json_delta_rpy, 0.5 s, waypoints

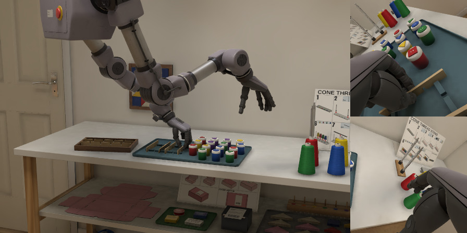R 576 -267 262, 0 0 -100, 100 0 0, 96, tips 15 -12 123, 26 105 124, 5 106 125, -16 106 122, -40 102 103. L 553 158 23, 4 -7 -100, -58 81 -8, 0, tips 15 -40 124, 21 -54 125, 5 -53 125, -11 -40 64, -27 -38 58. Base. Camera -706 -1612 610, 56 81 -20, 82 -57 0

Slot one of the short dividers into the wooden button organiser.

{"right": {"position": {"x": 0.0, "y": 0.1, "z": 0.1}}, "left": {"position": {"x": -3.4, "y": 4.0, "z": 35.4}, "thumb": {"thumb_x": 6.1, "thumb_y": -36.2, "thumb_z": -19.5}, "index": {"index_x": -1.0, "index_y": 17.2, "index_z": -8.2}, "middle": {"middle_x": 0.0, "middle_y": 18.3, "middle_z": -10.5}, "ring": {"ring_x": 0.0, "ring_y": 0.0, "ring_z": -4.3}, "little": {"little_x": 0.0, "little_y": 0.0, "little_z": -3.6}}}
